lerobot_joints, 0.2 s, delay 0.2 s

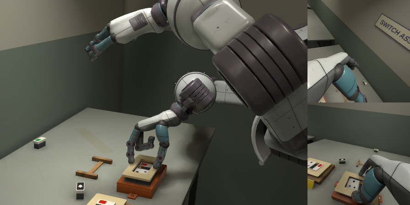R joints 120 9 -80 126 48 -88 107, 505 283 924, -8 39 -92, 97 23 1, 37, tips 22 20 154, 22 99 155, 9 55 79. L joints 43 118 31 131 87 -74 150, 614 317 1264, 72 -43 -55, -34 -90 26, 119, tips 21 14 152, 30 -130 154, 6 -130 154. Torso joints 274. Base. Camera -47 1185 1420, 49 -82 -28, -85 -53 7
{"right_j1.pos": 119.8, "right_j2.pos": 9.2, "right_j3.pos": -79.9, "right_j4.pos": 126.1, "right_j5.pos": 48.3, "right_j6.pos": -88.2, "right_j7.pos": 107.1, "right_grip.pos": 31, "right_thumb_x.pos": 21.9, "right_thumb_y.pos": 19.8, "right_thumb_z.pos": 153.6, "right_index_x.pos": 22.0, "right_index_y.pos": 98.9, "right_index_z.pos": 154.9, "right_middle_x.pos": 8.6, "right_middle_y.pos": 54.9, "right_middle_z.pos": 78.9, "left_j1.pos": 43.1, "left_j2.pos": 117.9, "left_j3.pos": 31.1, "left_j4.pos": 130.9, "left_j5.pos": 86.9, "left_j6.pos": -73.8, "left_j7.pos": 150.3, "left_grip.pos": 100, "left_thumb_x.pos": 21.4, "left_thumb_y.pos": 13.5, "left_thumb_z.pos": 151.9, "left_index_x.pos": 29.9, "left_index_y.pos": -129.6, "left_index_z.pos": 153.6, "left_middle_x.pos": 5.8, "left_middle_y.pos": -130.1, "left_middle_z.pos": 154.5, "t1.pos": 274.1, "forward.pos": 0.0, "left.pos": 0.0, "turn_left.pos": 0.0}

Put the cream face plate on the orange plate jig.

{"right_j1.pos": 118.8, "right_j2.pos": 10.2, "right_j3.pos": -80.2, "right_j4.pos": 126.9, "right_j5.pos": 46.8, "right_j6.pos": -86.9, "right_j7.pos": 107.0, "right_grip.pos": 18, "right_thumb_x.pos": 23.9, "right_thumb_y.pos": 49.8, "right_thumb_z.pos": 147.4, "right_index_x.pos": 25.7, "right_index_y.pos": 69.4, "right_index_z.pos": 148.9, "right_middle_x.pos": 8.6, "right_middle_y.pos": 54.9, "right_middle_z.pos": 78.8, "left_j1.pos": 43.1, "left_j2.pos": 117.8, "left_j3.pos": 31.0, "left_j4.pos": 130.9, "left_j5.pos": 86.8, "left_j6.pos": -73.8, "left_j7.pos": 150.2, "left_grip.pos": 100, "left_thumb_x.pos": 21.3, "left_thumb_y.pos": 13.5, "left_thumb_z.pos": 151.9, "left_index_x.pos": 29.9, "left_index_y.pos": -129.5, "left_index_z.pos": 153.6, "left_middle_x.pos": 5.8, "left_middle_y.pos": -130.0, "left_middle_z.pos": 154.5, "t1.pos": 274.1, "forward.pos": 0.0, "left.pos": 0.0, "turn_left.pos": 0.0}
